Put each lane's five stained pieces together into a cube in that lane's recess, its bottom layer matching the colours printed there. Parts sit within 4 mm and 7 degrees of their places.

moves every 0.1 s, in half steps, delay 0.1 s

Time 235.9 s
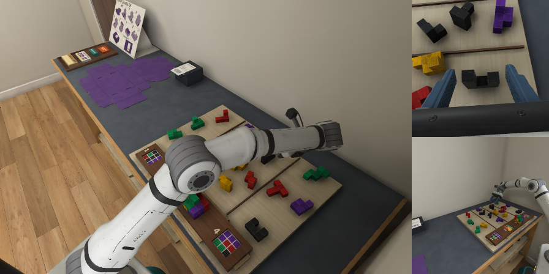C543 R544662404456571556579501561066e486600335

R499524502
R501548503
R502558501500502500500
R500550500
R498540499
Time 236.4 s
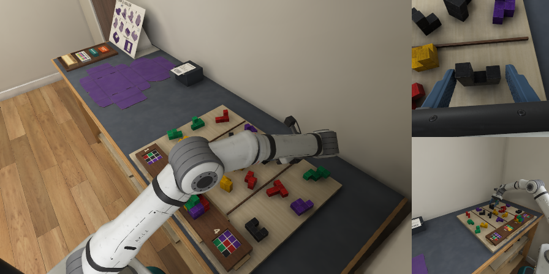C543 R544672404457571556580501561066e488602336

R500530500
R500516500
hold
hold
R501498498500500500482
hold
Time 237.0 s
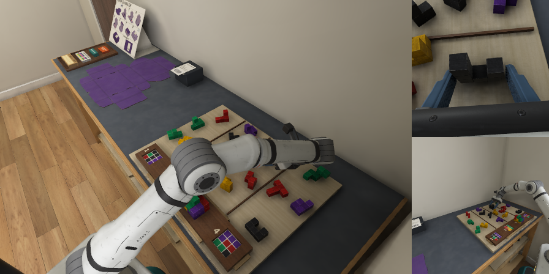C543 R544676404457571556580501561066e488603336

R500500500
hold
hold
hold
R500484500
R498466499
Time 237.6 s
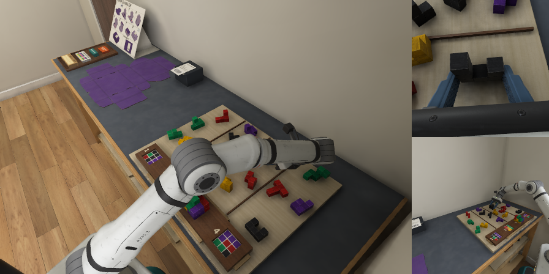C543 R544676404457571556580501561056e488603336

R497436498498500499500
R491418492493500496500
R474422478484500487500
R453442462475500481500
R429468441460500471500
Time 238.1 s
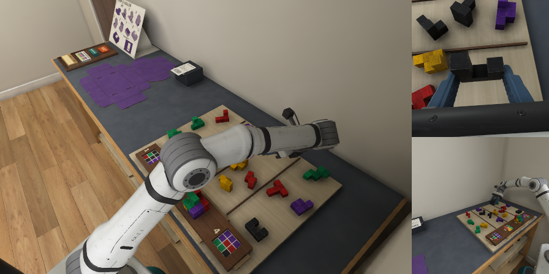C543 R541659401461577550580501560056e477591333

R410488423447498460500
R396496411440498453500
R392500406436500452500
R390500405434500451500
R390500405432500450500
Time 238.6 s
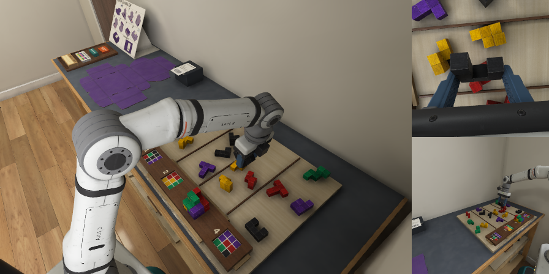C543 R516656380496600505580500560056e441571324

R390500405434500451500
R395500408436500452500
R407500419442500457500
R425498433451500465500
R447500453465500477500
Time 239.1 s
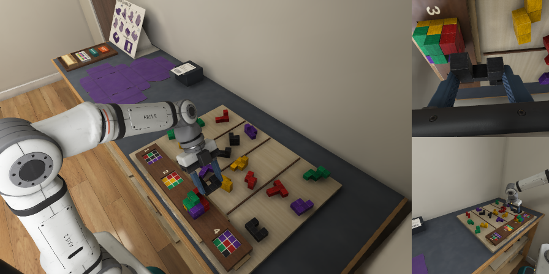C543 R490656357536581454579499561056e421567313

R467500471478502486500
R483500486490502493500
hold
hold
hold
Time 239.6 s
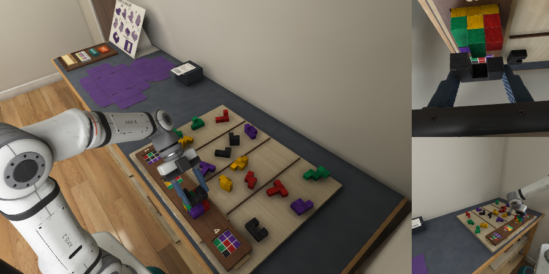C543 R483656352543571444579500561056e420567313

R501506498
R501512498
R501516498
R500514500
R500508500
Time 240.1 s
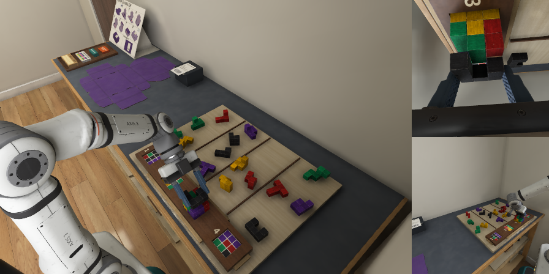C543 R484658351543571444579500561056e421567314

hold
hold
R500508500
R500518500
R500520500500498500500
R500516500
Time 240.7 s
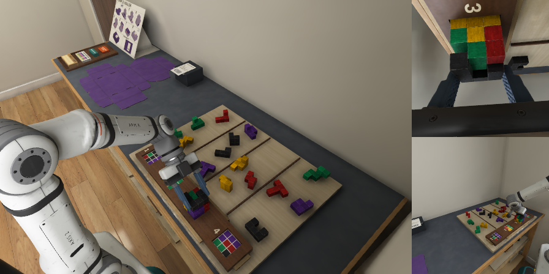C543 R484661351543571444579500561056e422567316

R500510500
hold
hold
R498502499500500500510
R498502499500500500506
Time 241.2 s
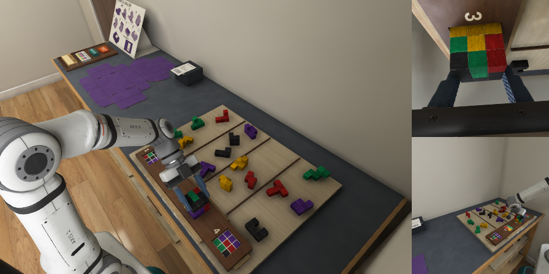C543 R484663351544570444579500562057e422567316

hold
hold
R498494503
R492484512
R485470519
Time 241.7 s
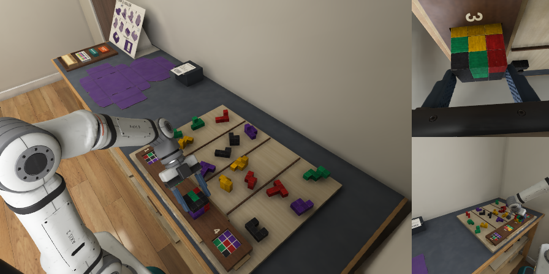C543 R483662352544571444579500562066e422567316

R482456524
R488456525502502501485
R499470526504504505500
R516486537509510508500
R530494556515516510500
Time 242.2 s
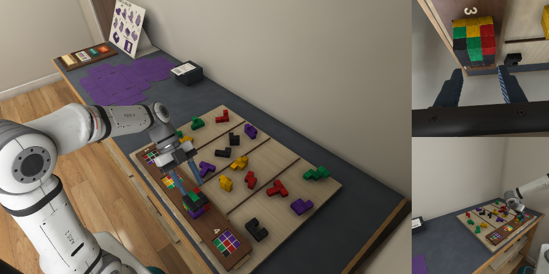C543 R481653360540574445581500559047e422567317

R544500582522522514500
R553500605528528516500
R561502618532530517500
R564502624536532514500
R564500624539532514500
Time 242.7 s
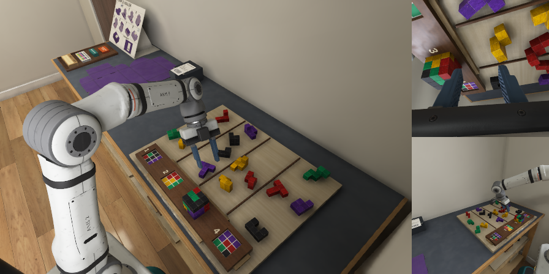C543 R495654387516590459593500537047e436573336

R564500624540532512500
R563500622539532509500
R561502620539530507500
R553500608535528504500
R545500588529524503500
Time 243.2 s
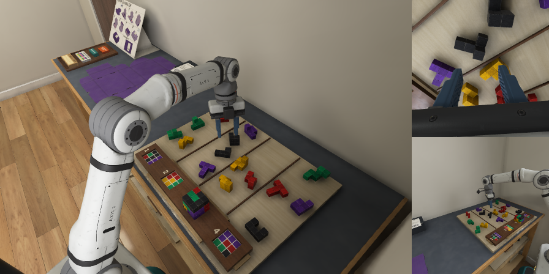C543 R511654418500599489600501509047e453584351

R531508562522516500500
R517524536513510499500
R508534517
R504536505503502499500
R500528500
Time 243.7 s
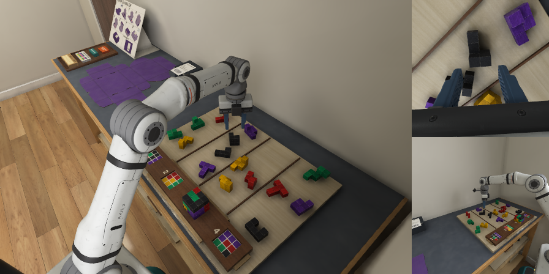C543 R516660427500600499600500501047e457589355

R498512499
hold
hold
hold
R500524500
R500548500
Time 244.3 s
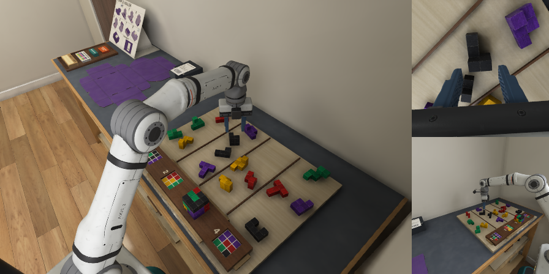C543 R516662427500600500600500501047e457589355

R500558500
R498548499
R498538499
R500530500
R500516500
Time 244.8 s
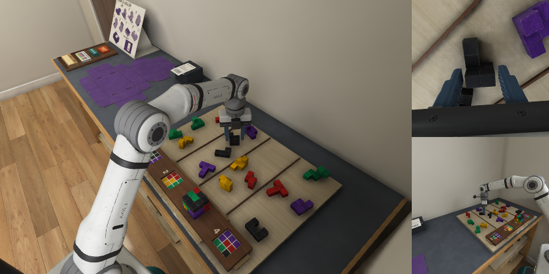C543 R516675427500600499600500501047e459591357

hold
hold
R500498500500500500482
hold
R500500500
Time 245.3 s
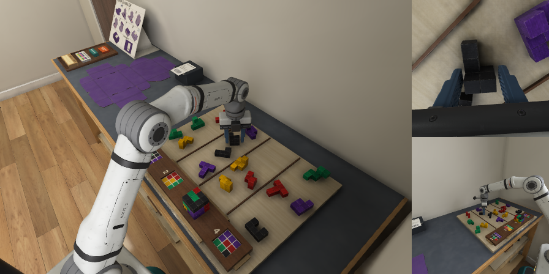C543 R516676427500600499600500501047e459591357

hold
hold
hold
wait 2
R500486500
R500468500
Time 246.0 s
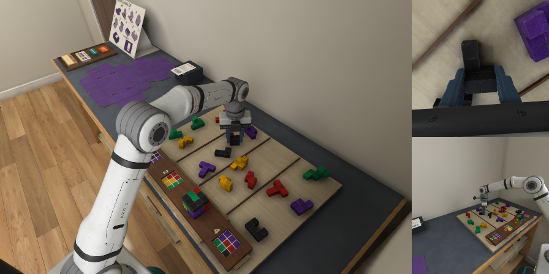C543 R516675427500600499600500501037e459591357

R498442499
R496428499500496500500
R485438497500486500500
R468460493500474500500
R446482490500456500500
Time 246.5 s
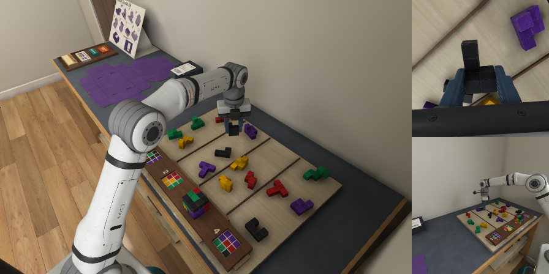C543 R513661426500600500599500510037e455587354

R426492489500438500500
R409498485500424500500
R397500482499416502500
R392500481499412502500
R392500481500410500500
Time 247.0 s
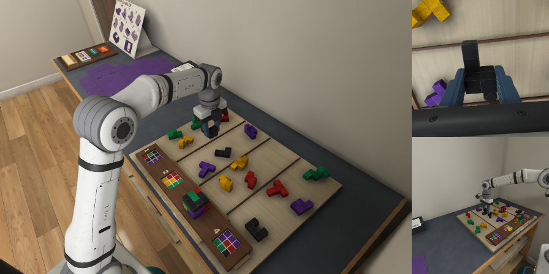C543 R489660422500600499571501571037e441578345

R392498481500408500500
R392498481500410500500
R394500482499410502500
R394500482499410502500
R395498480500412500500
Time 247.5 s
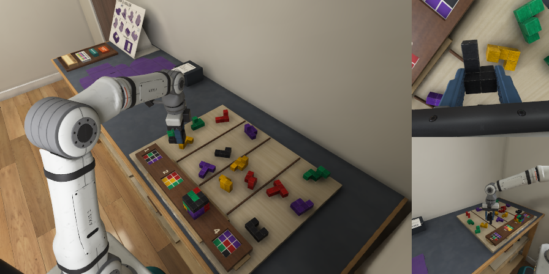C543 R461660418500600499495501600037e428571335

R400498481500416500500
R416498485499430502500
R436502491499446502500
R458514494501464503500
R476526496502480501500
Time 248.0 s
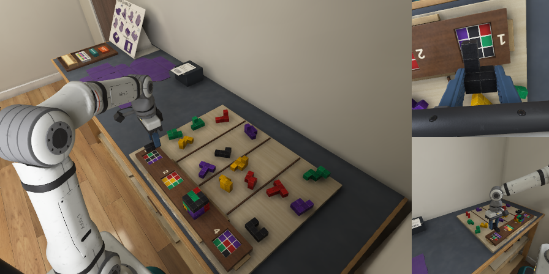C543 R441661414501600499442501581037e422569329

R492532497500492500500
R498530499
R500520500
hold
hold
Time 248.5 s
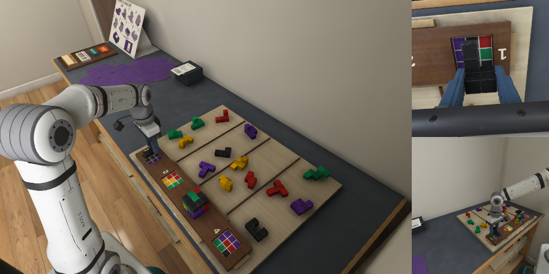C543 R440667414500600499439501579037e422569330

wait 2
R500506500
R500514500
R499518502
R500518500
R500516500
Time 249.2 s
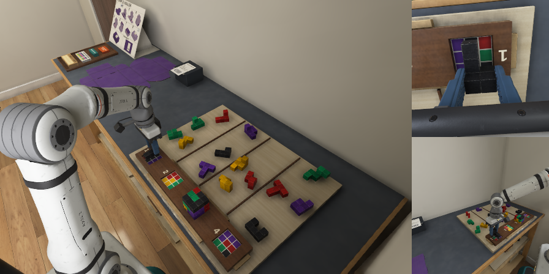C543 R439670414500600499439501579037e422570332

R500514500
hold
R500502500
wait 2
R500500500500500500510
R500500500500500500506
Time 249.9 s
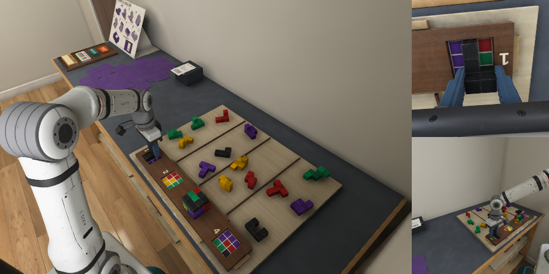C543 R439672414500600499439501579037e422570333

hold
hold
R500490500
R500476500
R501458498
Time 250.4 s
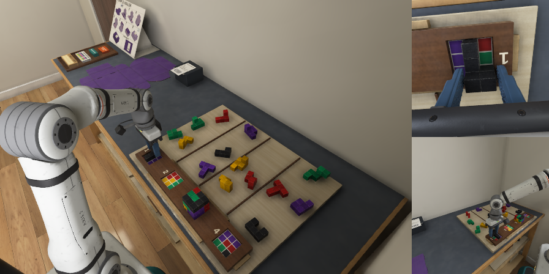C543 R440670414500600499439501579043e422570332

R503442499500504500500
R508444496499512502484
R516466491497526505500
R526486486496544509500
R537496481495564511500
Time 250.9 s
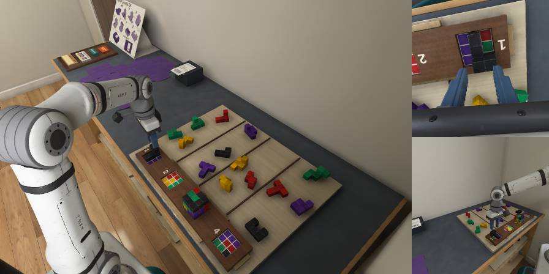C543 R443660412497600498455500589027e423569328

R547496476496578514500
R551498474496586517500
R552498472501590517500
R553498471503590517500
R553496471506590516500
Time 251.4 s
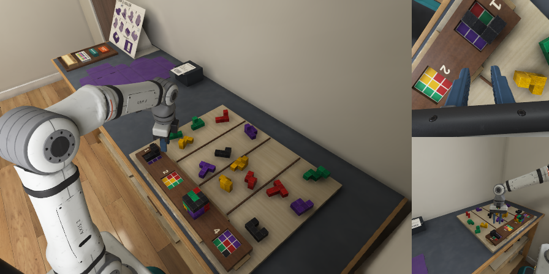C543 R456659406483598505530500595027e426568324

R554498473506590516500
R554496473510590514500
R552498472512590511500
R553496471516590508500
R552498472517590507500
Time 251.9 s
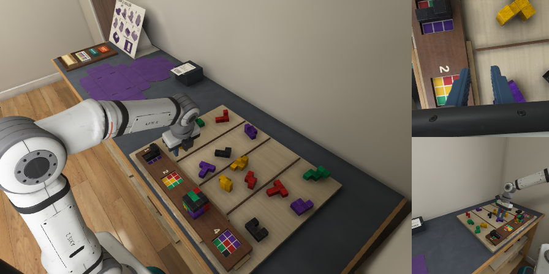C543 R470658398485594530591500542027e423567314

R554498473517590504500
R552496472516590501500
R549496473514584500500
R542498477514572497500
R532502485509554497500
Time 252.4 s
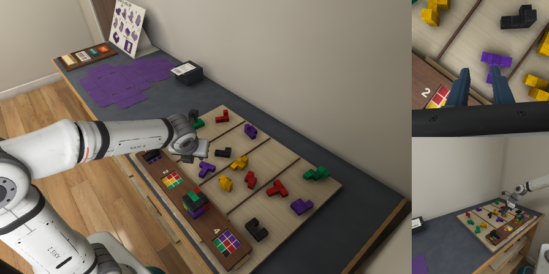C543 R483658391515588544595501468027e415567304

R519504489507534497500
R511512495504518498500
R504518498501508498500
R500518500
R500510500
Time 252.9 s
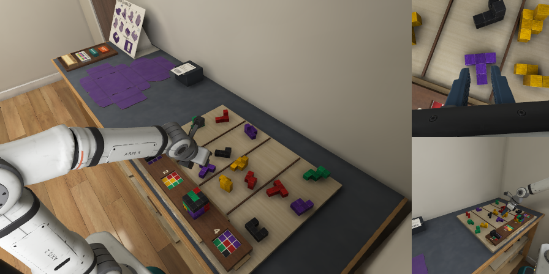C543 R486661390524587544588500452027e414567304

hold
hold
hold
R500524500
R500548500
R500558500497500501500
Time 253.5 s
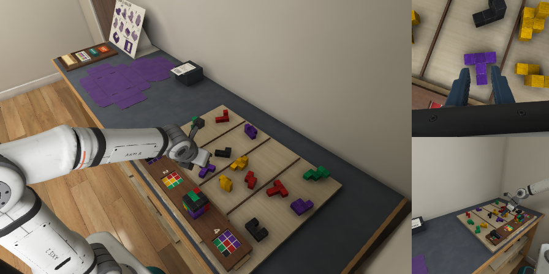C543 R486665390524587544588500452027e417566306

R500550500
R498540499
R501528498
R501514498
hold
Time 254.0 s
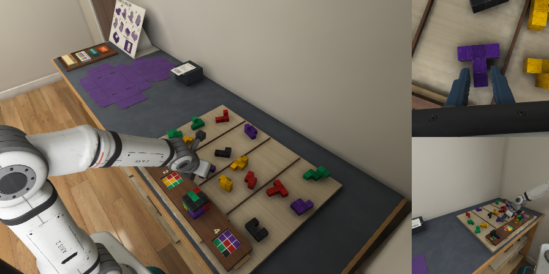C543 R486675390524587543588500452027e421567311

R500500500
R500500500500500500483
hold
hold
hold
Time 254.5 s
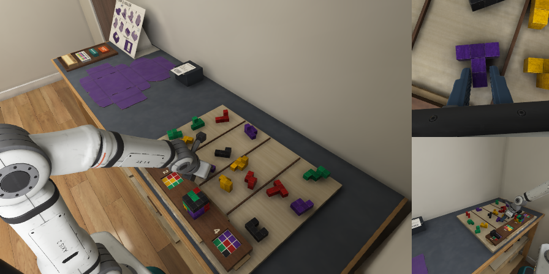C543 R486676390524587543588500452019e421567311

hold
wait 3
R500484500
R499466502
R497440501502500501500
R496422502502504504500
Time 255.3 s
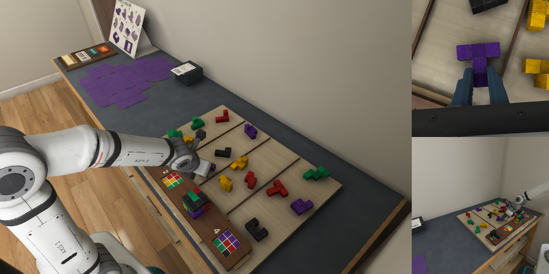C543 R486671390523587543588500452018e418566307

R488420504506512513500
R476436508509522526500
R464462514514536541500
R453484517516546552500
R445496521515552560500
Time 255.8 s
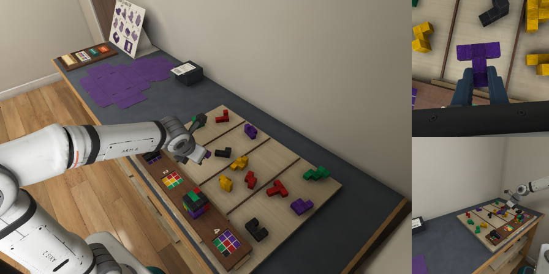C543 R480656392513588546573523436018e413567302

R441496520515554568500
R439496522512556573500
R441496520509554573500
R442498522503552574500
R442498522500550575500
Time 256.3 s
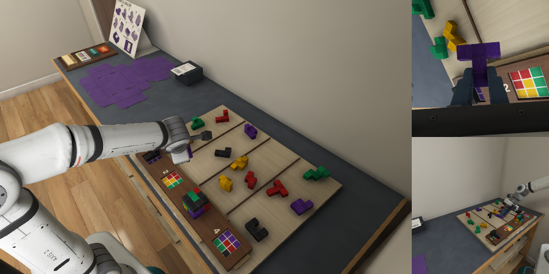C543 R464655397485582555508557418018e415567304

R442496522498548578500
R442496519495546579500
R443496520491542578500
R446496519489538577500
R453496517489532570500
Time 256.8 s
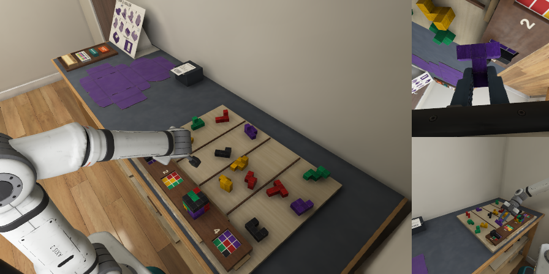C543 R449654403458565564439532427018e419567309

R461498512490524558500
R472498510492516540500
R484500506495510526500
R493500503
hold
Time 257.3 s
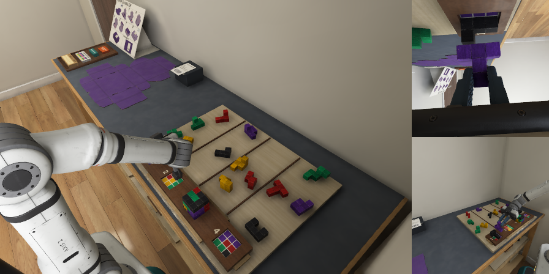C543 R441654406447550568421499439018e422567312

hold
hold
R499510497
R499520497
R500530500
R500534500
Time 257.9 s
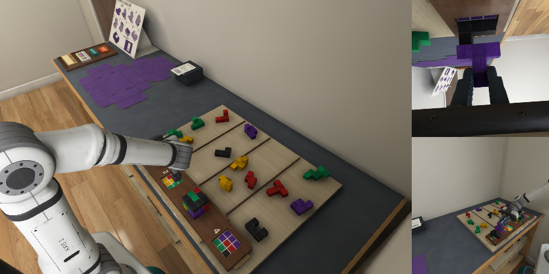C543 R441656405447550568421499439018e424567314

R500532500
R498526499
R497520501
R497516501
R502514501
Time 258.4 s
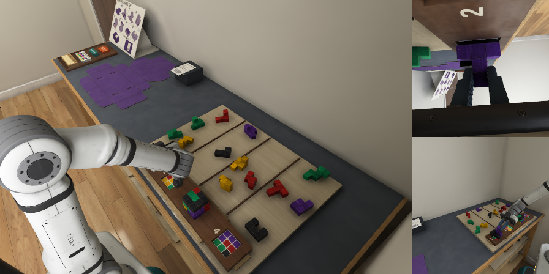C543 R441664406447550568421499439018e427568317

R503510499
R503506499
hold
hold
R500500500500500500510
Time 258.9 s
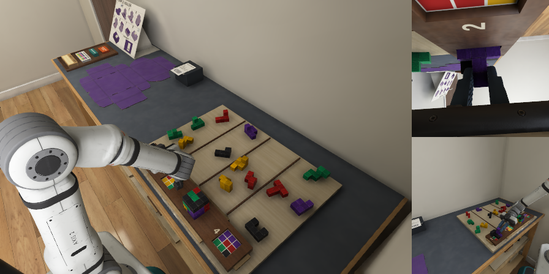C543 R441665405446550568421499439018e428568319

R500500500500500500506
hold
hold
R501498498
R507492490
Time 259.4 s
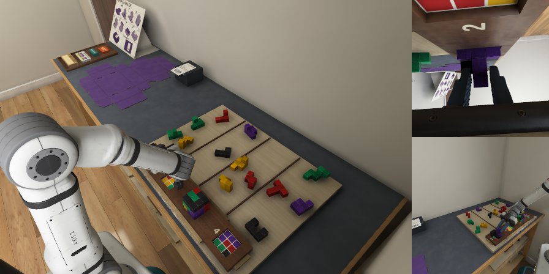C543 R441666405446550568421499439024e428568319

R515486481498498499500
R526484476495492497500
R534486477493482493540
R546492478486468486540
R559498477480454477540
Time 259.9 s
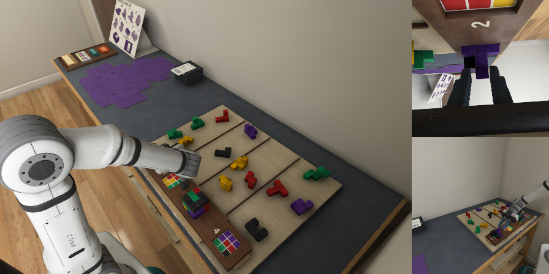C543 R447662400442555561427499432025e430568318

R575500473476438467536
R589500471476428460500
R595500470481424453500
R595500470486422449500
R593500469493422450500
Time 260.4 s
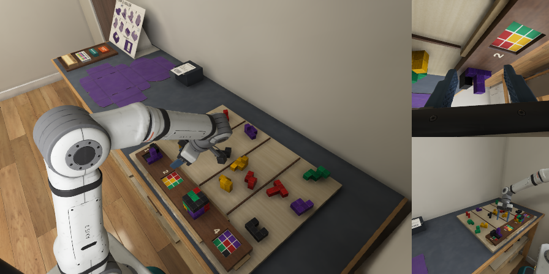C543 R469662393444582513478500402066e441572329

R595500470500422450500
R593498469508422448500
R593496469516422451500
R593498469524420453500
R595500470529420457500
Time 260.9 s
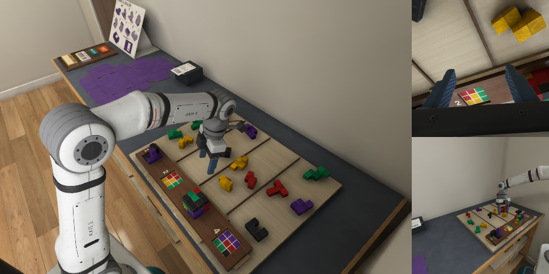C543 R494662385486599493546500411066e438571326

R590498469533424462500
R587498471536428468500
R580500474537434474500
R572500478535440480500
R568498478534444485500
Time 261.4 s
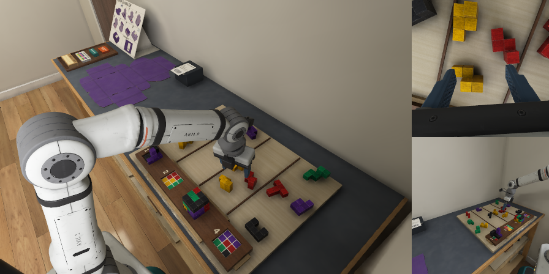C543 R517662377510597524591501458066e437569318

R568500478534446489500
R572498476538442494500
R576498476541438496500
R573500477540440501500
R564500480535446504500
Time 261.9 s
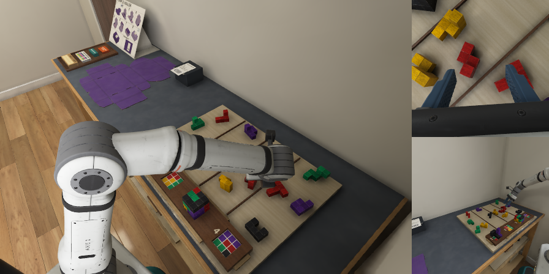C543 R536661371493582557600502509066e459576316

R545500487526462505500
R527500492515476503500
R509498497507488500500
hold
hold
